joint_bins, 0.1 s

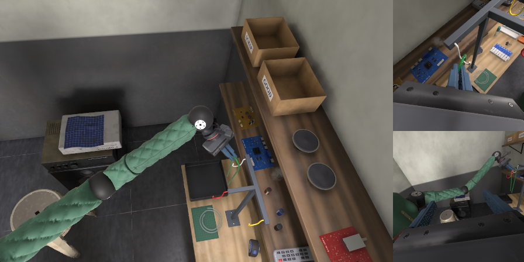R joints 52 33 -16 126 -61 66 -15, 563 -81 1302, -16 99 -7, 99 16 -3, 110. L joints 64 40 -11 68 67 -93 -56, 988 571 1145, 57 -45 -69, -78 -56 -28, 5. Torso joints 604. Camera 727 179 2018, 14 51 -85, 98 -17 6

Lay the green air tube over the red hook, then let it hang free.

128 128 128 128 128 128 128 255 122 131 131 139 131 126 134 0 128
